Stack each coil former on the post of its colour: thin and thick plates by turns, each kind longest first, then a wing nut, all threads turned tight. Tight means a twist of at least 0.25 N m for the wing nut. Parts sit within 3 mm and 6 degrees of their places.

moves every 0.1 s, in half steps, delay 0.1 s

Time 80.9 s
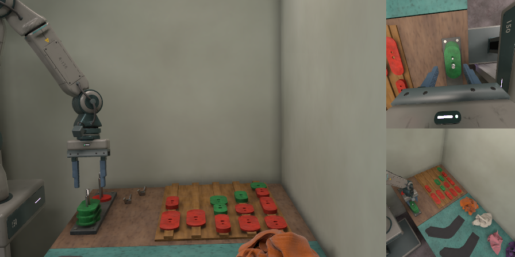C509 R428586590500598483400501503062e373462584

R603494531496558502488
R614512535496578505500
R609518535495590503500
R601518537495598503500
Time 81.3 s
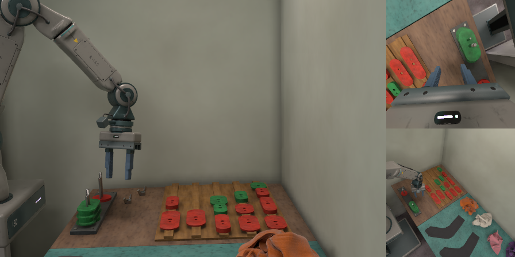C509 R450587597489598483414499552050e395470587

R597520537496602502500
R593518534497602504500
R592518532498602505500
R590518533500602504500
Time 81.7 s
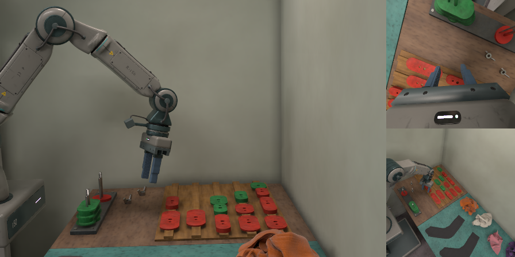C509 R470590604476597494471499596050e414483591

R590518533500602504500
R590516536500602504500
R594516536502604504500
R597518537504604503500
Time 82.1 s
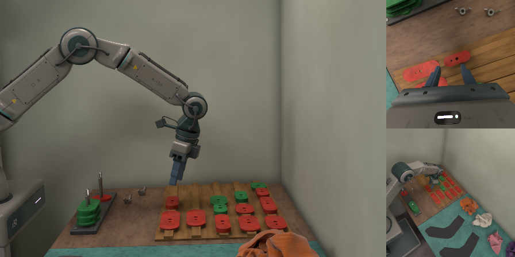C509 R489594611475596513543499590050e427496593

R603518536505602502500
R608520537505602502500
R613520537505598502500
R612522535505586502500
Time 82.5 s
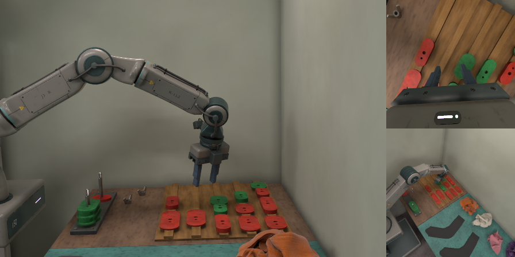C509 R511598618488595530592499539050e436511595

R604524533504570500500
R592528528504552498500
R573526522503532496500
R550520512501516497500
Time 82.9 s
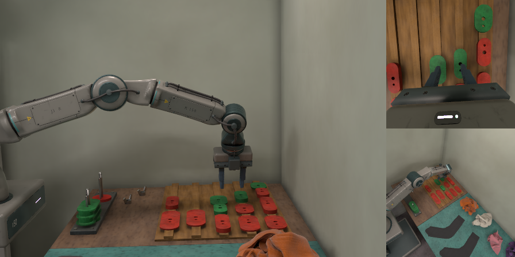C509 R530603624501594534600499501050e443531597

R528512506
R513504502
hold
hold
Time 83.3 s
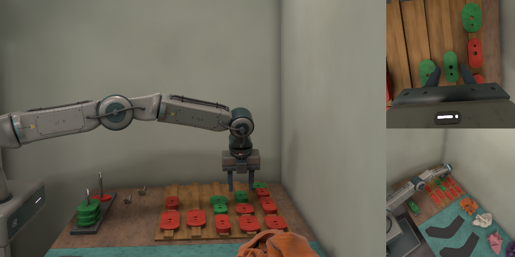C509 R533605625502594534600499498050e445539597

hold
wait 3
R500504500
R500510500500498500500
R500520500
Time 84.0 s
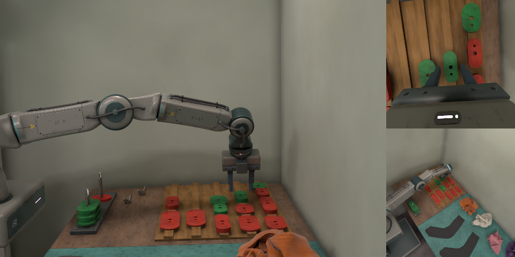C509 R533605625502594534600498498050e445540596

R500524500
R500520500
R501514502
hold
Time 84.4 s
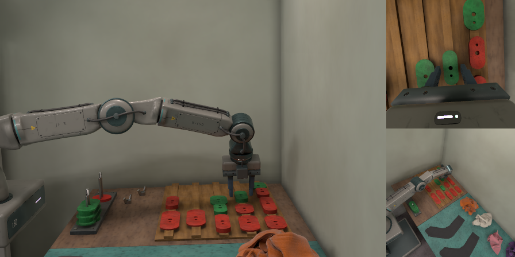C509 R533610625502594534600498499050e446543596

R500502500500498500479
hold
hold
hold
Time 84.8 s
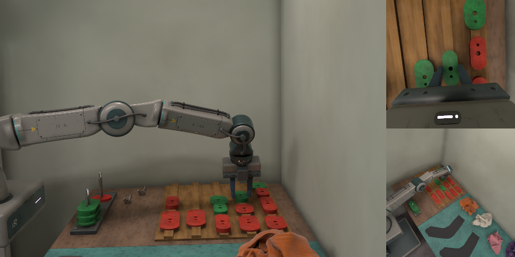C509 R534610625502594534600498500038e446544596

hold
R500490500
R499478498
R490456494
R476444490
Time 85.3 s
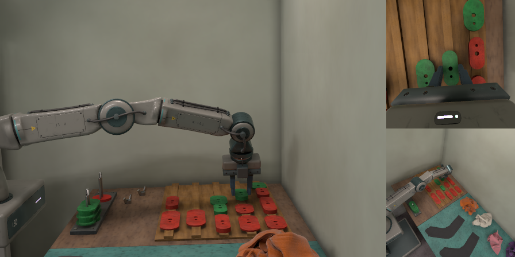C509 R533606624502594534600498500038e445539596

R456444481
R436456473
R415466464
R400476456500500500500
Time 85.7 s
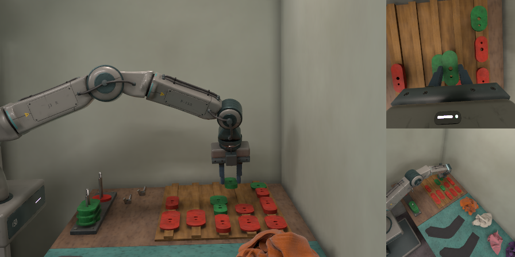C509 R521596620502594534600498500038e437512596

R389482453
R386486452
R386486452499500503500
R386486452
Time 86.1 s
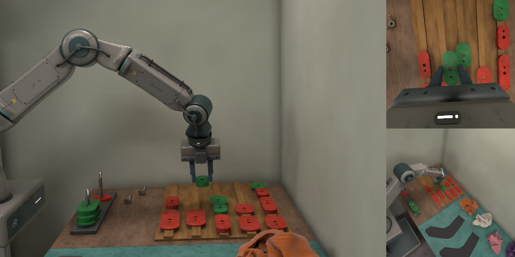C509 R498593610503594535600497500038e422490591

R386486452
R386486452
R388486451
R389486453
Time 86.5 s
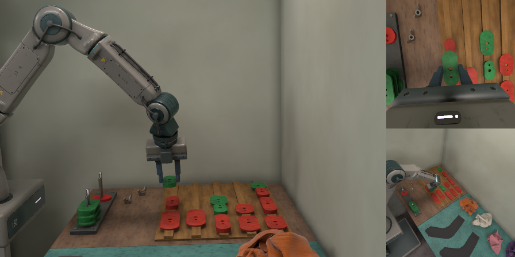C509 R474590601503594534600497500038e407477585

R389486453
R391486454
R403488459
R419492466
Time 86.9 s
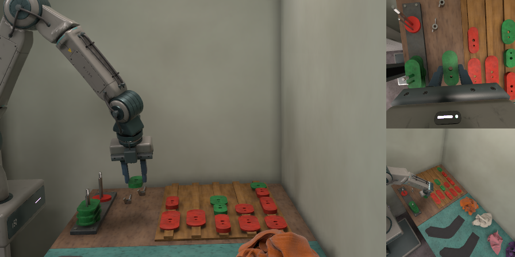C509 R452587592503594534600497500038e391468581

R442496476
R464500483
R482500492
hold
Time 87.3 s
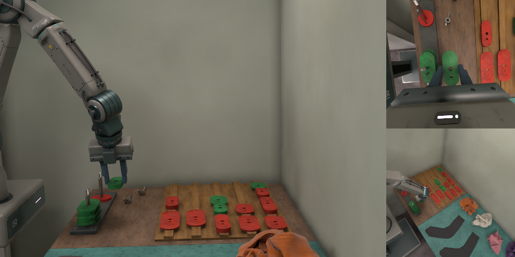C509 R443587588502594534600498500038e385465580

hold
hold
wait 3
R491500500
R478500501
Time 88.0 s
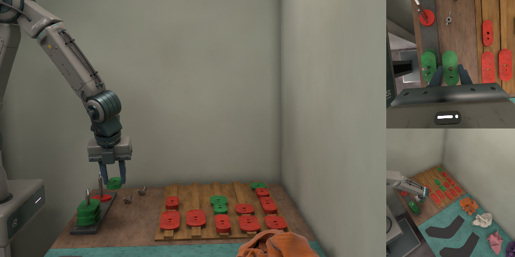C509 R443587588502594534600498500038e385465580

R457500500
R441500500
R432500500
R433500502
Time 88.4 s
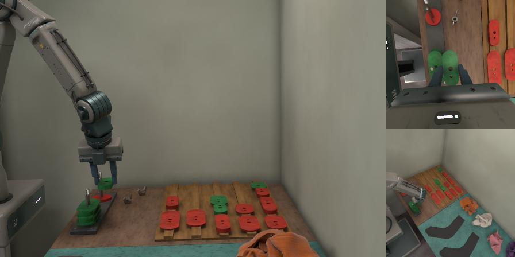C509 R433587589502594534600498500038e377463580

R449500502
R469500501
R486504499
R495510498
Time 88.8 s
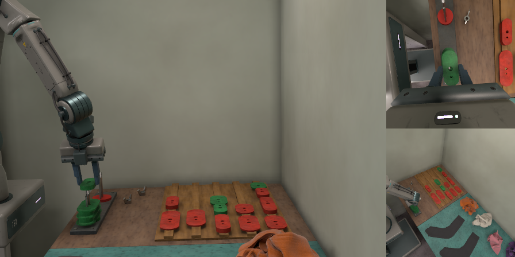C509 R424587589502594534600498500038e372461580

R500512500
R501512502
hold
R500504500
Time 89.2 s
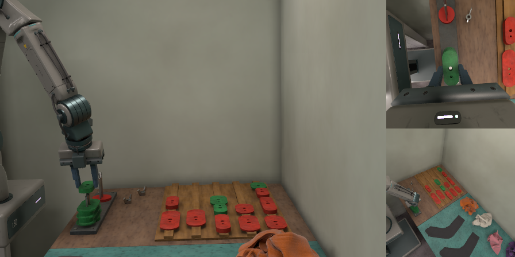C509 R424589589502594534600498500038e374462580

hold
hold
R500504500
R500512500
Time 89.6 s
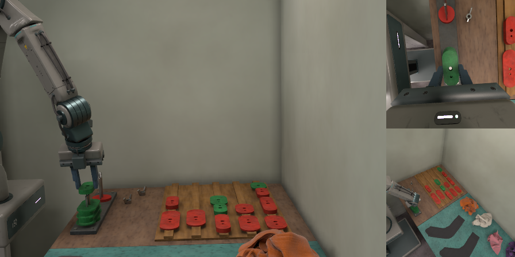C509 R424590589502594534600498500038e375462580

R500526500
R500536500
R500540500
R499536498
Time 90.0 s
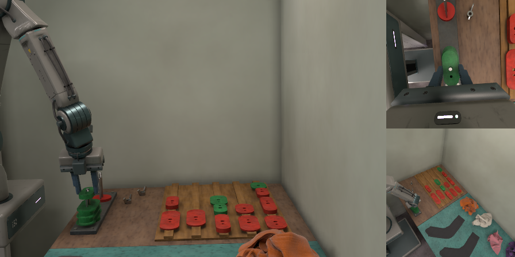C509 R424595589502594534600498500038e382464579

R499526498
R500516500
hold
hold
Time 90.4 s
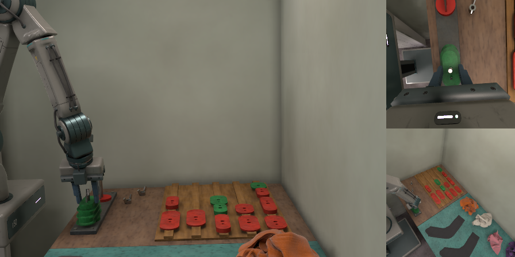C509 R424600589502594535600498500038e386466578

R500504500497500499510
hold
hold
hold
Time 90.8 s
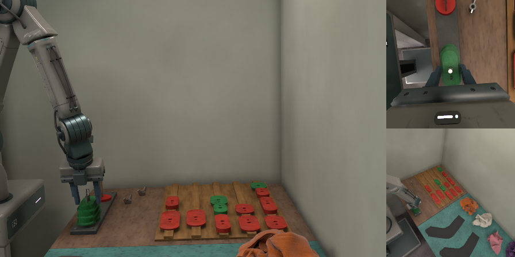C509 R424601589502594534600498500048e387466578

R500496500
R500488500
R500476500
R500456500
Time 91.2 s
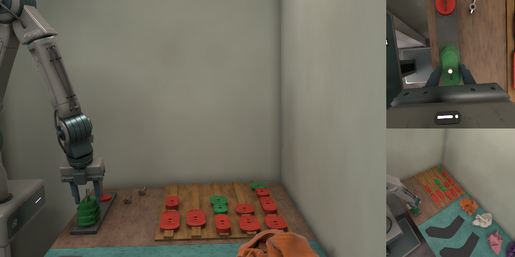C509 R424599589502594534600498500048e384465579

R505438502
R525432509
R552444520
R581472529496500502500
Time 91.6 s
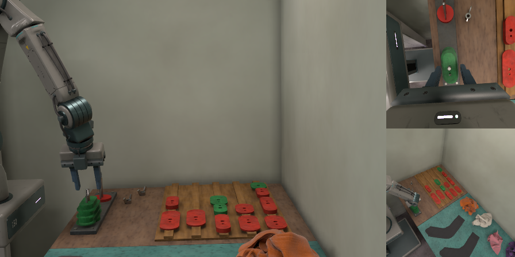C509 R427587590503594534600497500048e374462581

R598498536494502501513
R608514540491502500500
R608520540488500499500
R608524537486500499500
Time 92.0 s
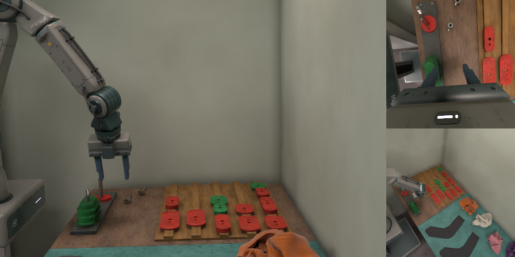C509 R447586597501596529600499499061e389467585

R608528537484500500500
R607528538484502500500
R607528538484502500500
R606528537484500500500
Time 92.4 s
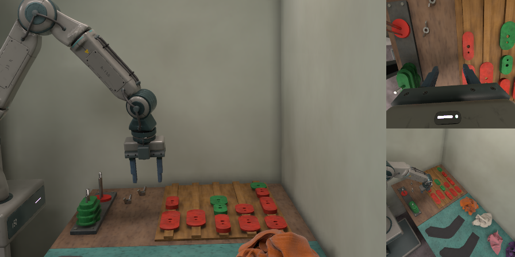C509 R470592605501598518600499499061e406477594

R606528537486500499500
R607528536486500499500
R605528535487500500500
R600530535488500499500
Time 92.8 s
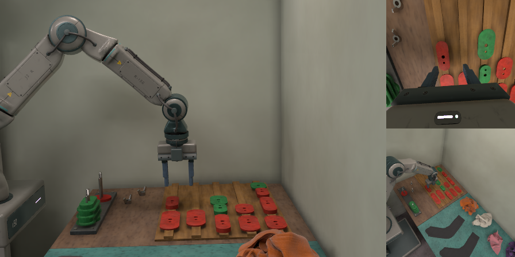C509 R492597612500600507600500499061e421492605

R592530532490502498500
R581528529
R568528525497500499500
R548522518
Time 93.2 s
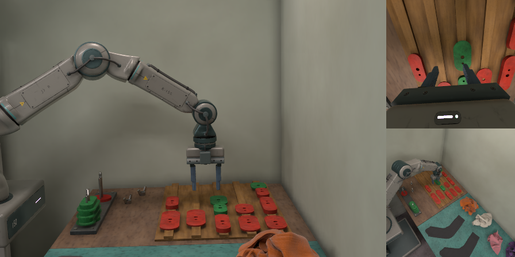C509 R510603619500600501600500498061e432510610

R530514509
R514506504499500498500
hold
hold
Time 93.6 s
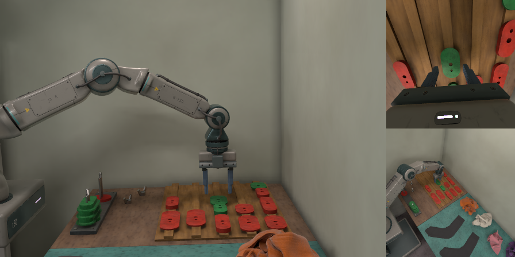C509 R516606621500600500600500498061e435515610

hold
hold
hold
hold
R500506500
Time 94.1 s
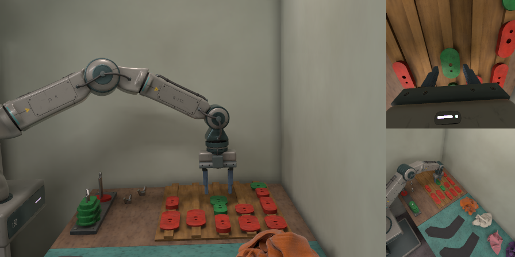C509 R516606621500600500600500498061e435515610

R500512500
R502524499500498500500
R502530499
R500528500500498500500
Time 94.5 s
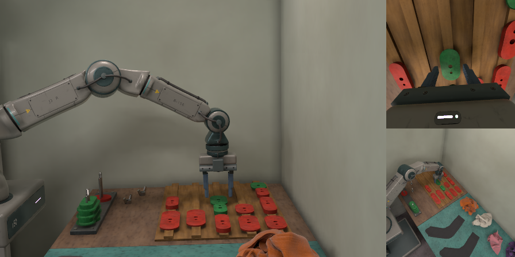C509 R516611621500600500600500499061e436518610

R500518500
hold
hold
R500500500500500500482
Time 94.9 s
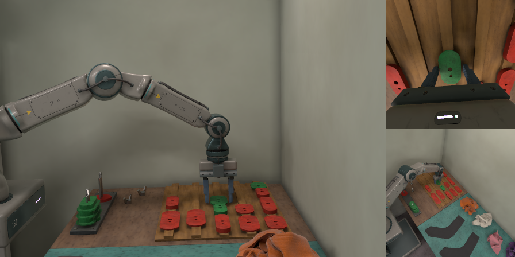C509 R516613621500600500600500500061e436519610

hold
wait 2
R500498500
R500490500
R497478499
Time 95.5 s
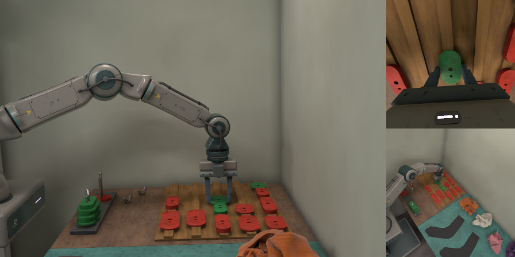C509 R516613621500600500600500500052e436519610

R491460496
R479446491
R457442480
R434450470
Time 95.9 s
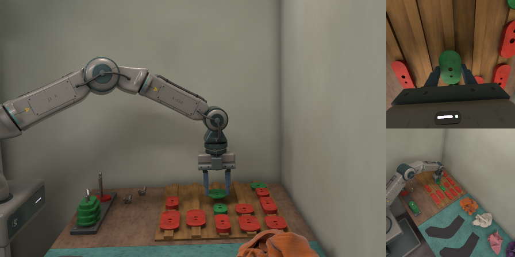C509 R513604619501600500600499500052e431509610

R416462461
R404470456
R398476453
R395478452
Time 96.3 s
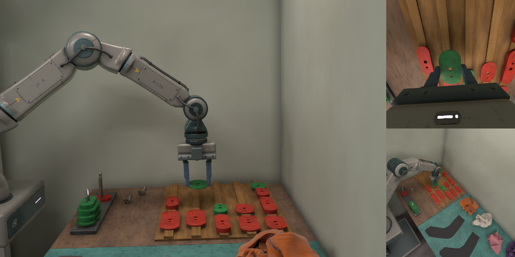C509 R495597612501600500600499500052e418490606

R395480452
R393478453
R393478453
R395480452
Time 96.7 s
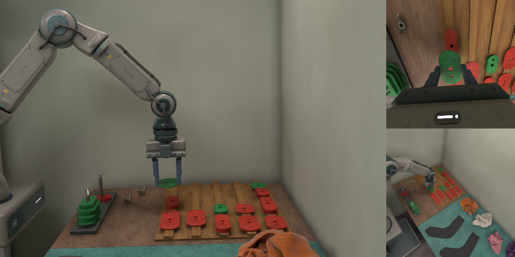C509 R473592602501600500600499500052e403476600

R398482453
R403482454
R416486461
R431492469
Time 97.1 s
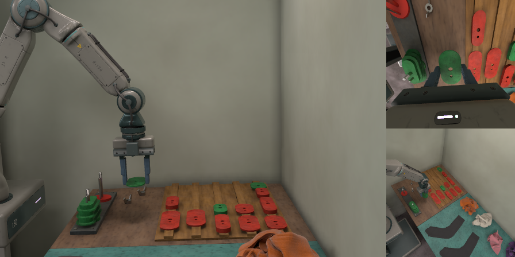C509 R452589593501600500600499500052e388467594

R453496480
R471498488
R487500493
hold
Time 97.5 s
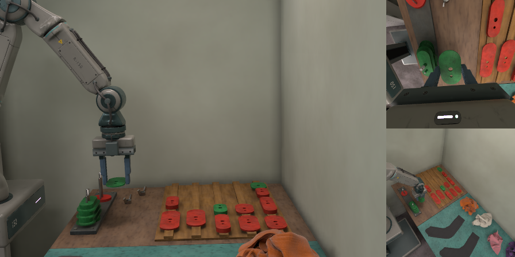C509 R443588589501600500600499500052e383465592

hold
hold
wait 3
R491500500
R478500501
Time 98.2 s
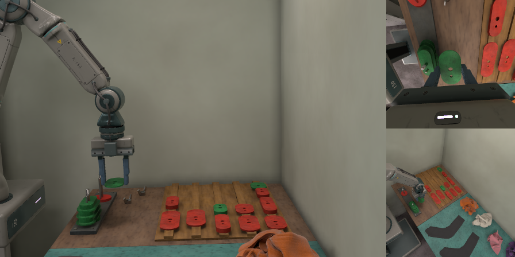C509 R443588589500600500600500500052e383465592

R457502500
R441502500
R434504499500502500500
R434504499
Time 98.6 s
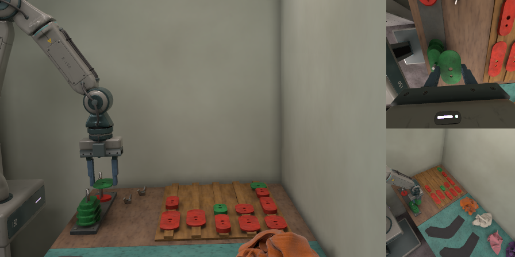C509 R432589589501600500600499500052e375462589

R449504498
R468502499501500502500
R486506499
R496510500
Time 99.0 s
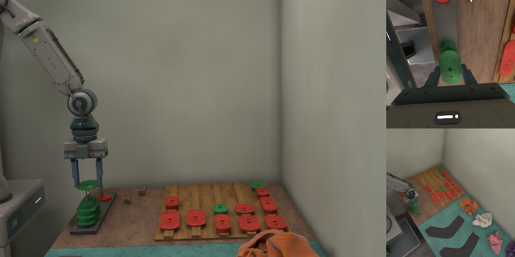C509 R424590589500600500600500499052e370461588

R500512500
R500512500
hold
hold
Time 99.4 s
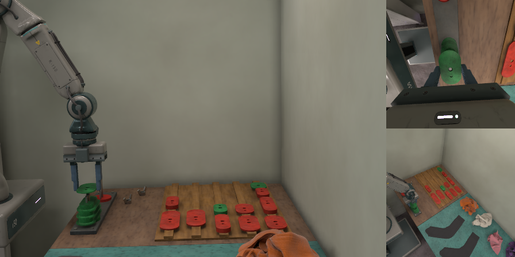C509 R424592589500600500600500499052e373462589

hold
R500508500
R500518500
R500530500
R500536500
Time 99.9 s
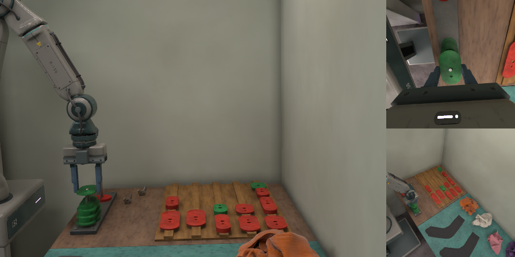C509 R424594589500600500600500499052e376463590

R500530500
R500526500
hold
hold
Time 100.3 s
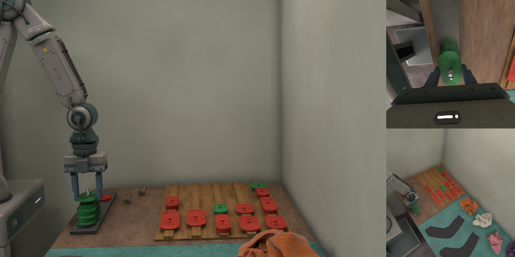C509 R424600589500600500600500499052e382464591

hold
hold
R502502499
R502506499
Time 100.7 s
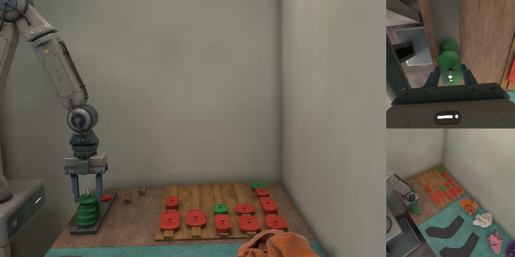C509 R424600589500600500600500499052e382464591

hold
R501502502499500498510
hold
R500500500500500500500
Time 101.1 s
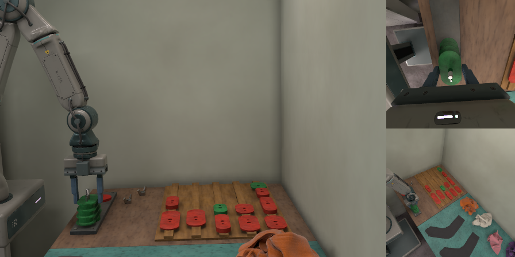C509 R424601589501600500600499499062e382465592

hold
R500498500
R500488500
R500476500
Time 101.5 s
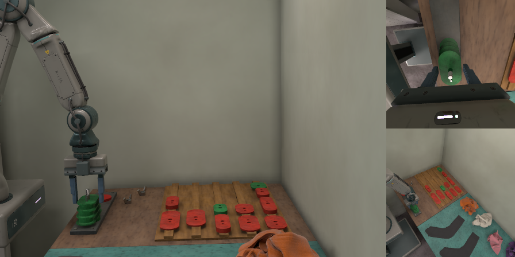C509 R424600589500600500600500499062e381464591

R500452500
R506434499
R535436502
R569452506500500500488
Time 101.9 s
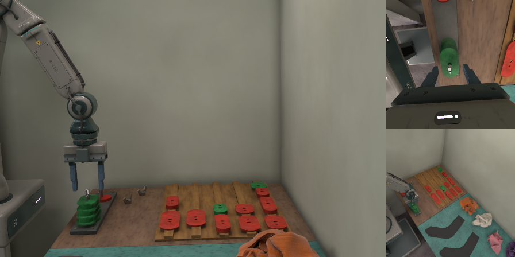C509 R426588589501600500600499499062e371461588

R600480510
R614504509
R618520509
R618524509
